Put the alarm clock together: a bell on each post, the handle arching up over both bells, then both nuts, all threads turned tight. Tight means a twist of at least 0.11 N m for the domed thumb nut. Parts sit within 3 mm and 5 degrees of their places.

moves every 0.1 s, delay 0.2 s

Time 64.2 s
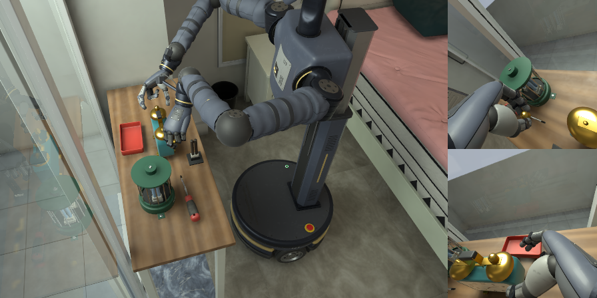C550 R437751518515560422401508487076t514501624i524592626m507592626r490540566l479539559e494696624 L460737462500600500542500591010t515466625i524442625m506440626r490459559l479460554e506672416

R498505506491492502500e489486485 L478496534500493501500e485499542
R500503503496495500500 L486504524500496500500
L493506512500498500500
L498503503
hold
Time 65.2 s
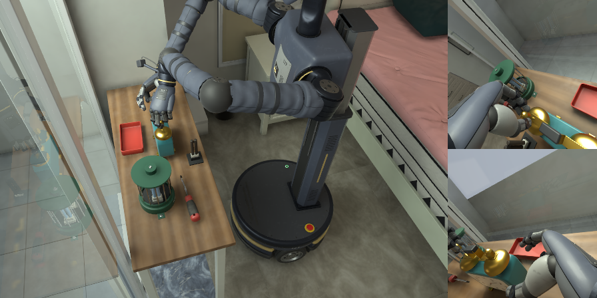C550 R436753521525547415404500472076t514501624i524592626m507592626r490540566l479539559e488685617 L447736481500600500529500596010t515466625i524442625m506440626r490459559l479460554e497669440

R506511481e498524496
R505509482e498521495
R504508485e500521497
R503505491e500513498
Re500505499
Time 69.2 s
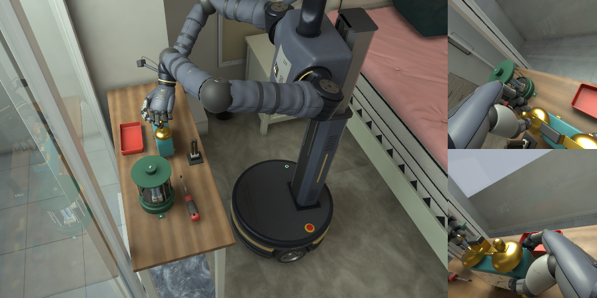C550 R440759509525546415404500472052t515513625i524580625m506580625r490542556l478542551e487699616 L447736481500600500529500596010t515466625i524443625m506440626r490459560l479460555e497669440

hold
hold
hold
L500500499
R500501500 L500501499
L500504499
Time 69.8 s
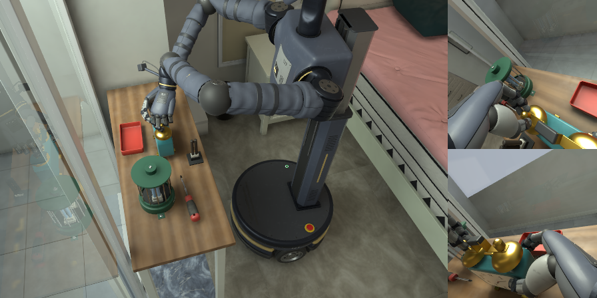C550 R439759509525546415404500472052t515513625i524580625m506580625r490542556l478542551e487699616 L447740481500600500529500596010t515466625i524443625m506440626r490459560l479460555e496671440

L500507500
L500506500
hold
hold
Rt501530493r500501500 L500501499500520500500t500491498i499504499
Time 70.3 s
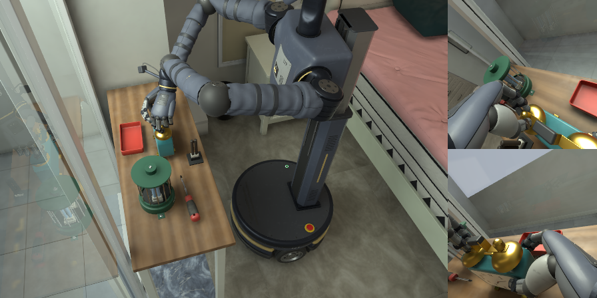C550 R440759509525546415404500472052t516513625i524580625m506580625r490542556l478542551e487699616 L447742481500600500529500596010t515466625i524443625m506441626r490459560l479460555e496673440

L500501499500540500500t500489497m500504498r500499498l500499498e511488472
R500501500500501500500 L500500499500548500500r500499497
L500501499500549500500
R500501500500500500500 L500501499500549500500i498505498r500499498l500499498e520496459
L500500499501549500500r500499498
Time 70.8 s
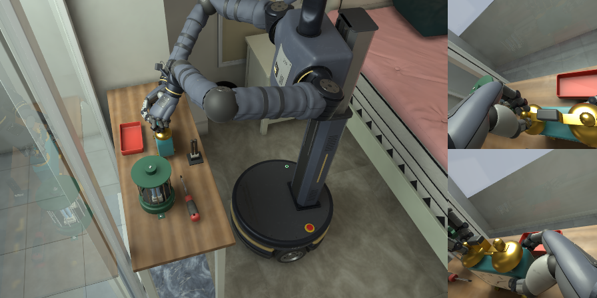C550 R440759509524546415404500473052t516514624i524581625m506581625r490543556l478542551e487700616 L448742481500600500575500566009t515466625i524443626m506441625r490458558l478459553e499669431

L500500499501550500500e523502462
L500500498500549500500
L500500498500544501500
L500501499501539501500e514499483
L500500499501532500500
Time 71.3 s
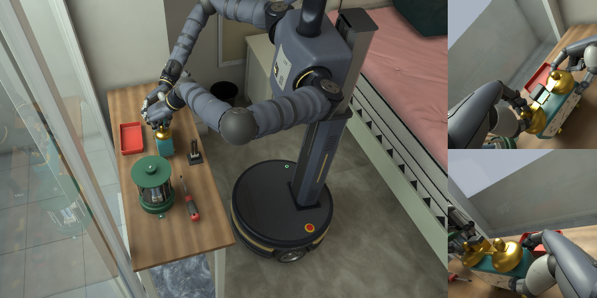C550 R440759509524546415404500473052t516513624i524581625m506581625r490543556l478542551e488700616 L448742481501600499598499483009t515466625i524442625m506441625r490457556l478458551e510669411

L499500499500517500500
hold
hold
L499500499501493500500t499492498m500503499
L500500499500483500500t500497499i500502499m500501499
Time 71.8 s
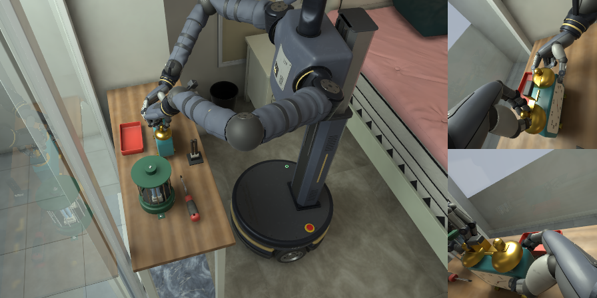C550 R440759509524546415404500473052t516513624i524581625m506581625r490543556l478542551e488700616 L448742481500600500586500449009t515465625i524442625m506441625r490457556l478458551e514669406

Rt500529494m500484496 L500500499500469500500t500501500i500499500m500499500
L499500500500458500500t501502500i500498500m500499500
L499500500500450500500t501504500i499497500m500498500
L499500500500446500500t501504500i499496500m500496500e476497538
L499500501499444500500t500504500i500496500r500502503l501502502
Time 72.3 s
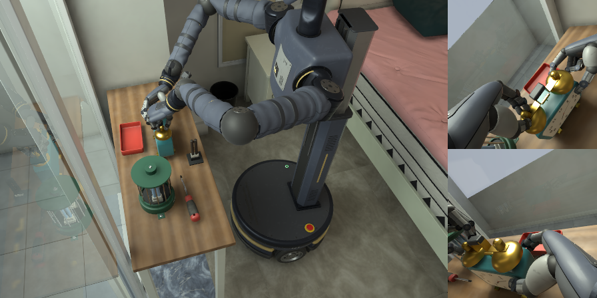C550 R440759509524546415404500473052t516513624i524581625m507580625r490543556l478542551e488700616 L448742481500600500600500498013t515467625i524439626m506439625r490457556l478458551e511668411

L499500502499443500500r500503504l500501503e476501548
L500501502500443499500r500502507l501502505
L500500501500445499500t500500499l500501503e482511543
L501500501500461499500r500500504l500500502
L501500501500483499500l500500502
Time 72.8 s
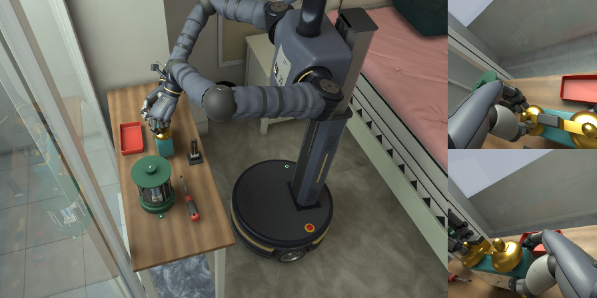C550 R440759509524546415404500473052t516513624i524580625m507580625r490543556l478542551e488700616 L447742481499600501552500585021t515472625i524435626m506435625r490460562l478460555e499669432

L500501500500496499500r500500502
L500500500i500501500r500500502
Li500503500m500502500l501501502
Lt500496501i500506500m500505500
Li500506500m500505500
